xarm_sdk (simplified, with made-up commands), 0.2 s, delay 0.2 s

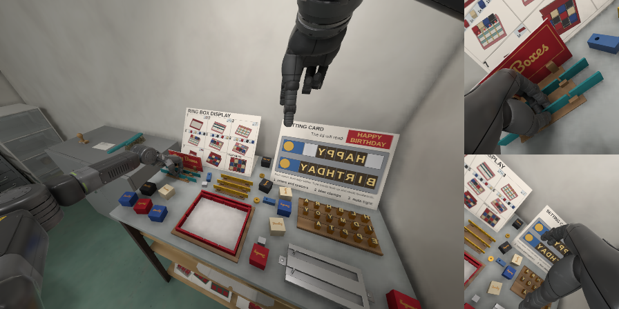R 437 -2 439, 0 -1 -100, 100 0 0, 96, tips 15 -12 123, 24 105 124, 6 106 125, -10 40 66, -21 39 59. L 599 440 25, 5 -1 -100, -98 18 -5, 0, tips 15 -40 124, 24 -54 126, 6 -53 124, -10 -40 63, -21 -39 57. Base. Head 15 31. Camera 116 26 544, 79 22 -58, 26 -97 -2
right.set_servo_cartesian([437.5, -2.2, 439.3, 180.0, 0.3, 90.0])
right.set_gripper_position(850)
right.move_thumb(15.0, -12.3, 123.0)
right.move_index(23.7, 105.4, 124.3)
right.move_middle(6.1, 106.3, 125.3)
right.move_ring(-9.7, 40.3, 66.1)
right.move_little(-21.3, 39.2, 59.4)
left.set_servo_cartesian([599.0, 439.9, 25.0, -177.2, 0.1, -100.6])
left.set_gripper_position(0)
left.move_thumb(15.1, -39.7, 123.8)
left.move_index(23.6, -53.7, 125.6)
left.move_middle(6.1, -53.3, 124.2)
left.move_ring(-9.5, -40.3, 63.5)
left.move_little(-21.0, -39.3, 57.1)
base.move(0.0, 0.0, 0.0)
head.move(14.8, 31.2)

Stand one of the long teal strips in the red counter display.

right.set_servo_cartesian([437.3, -2.3, 439.4, 179.9, 0.3, 90.0])
right.move_thumb(14.9, -12.0, 123.1)
right.move_index(23.1, 105.6, 124.3)
right.move_middle(5.9, 106.3, 125.3)
right.move_ring(-10.0, 39.5, 66.8)
right.move_little(-20.9, 39.5, 59.6)
left.set_servo_cartesian([594.1, 431.8, 70.0, -177.2, 0.1, -100.6])
left.set_gripper_position(3)
left.move_thumb(15.9, -49.8, 120.1)
left.move_index(22.6, -46.6, 123.5)
left.move_middle(5.9, -50.1, 122.6)
left.move_ring(-9.5, -40.2, 58.9)
left.move_little(-20.6, -39.3, 53.7)
